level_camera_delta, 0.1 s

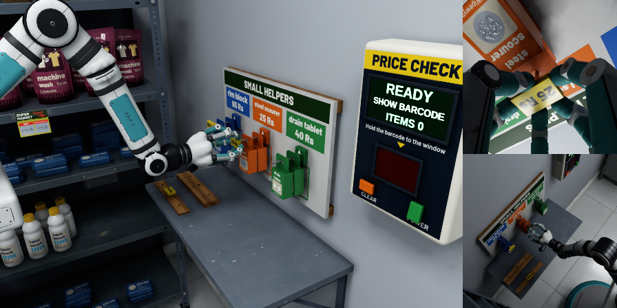R -5 409 1037, 88 -1 48, -2 -100 0, 25, tips 0 -22 145, 27 -9 145, 12 16 144, -12 16 145, -29 -9 146. Base. Camera 663, -1 40 92, 100 3 0

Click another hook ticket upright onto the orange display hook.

R503501501502501499485t500515492i477504488m498486493r500490496l524505488
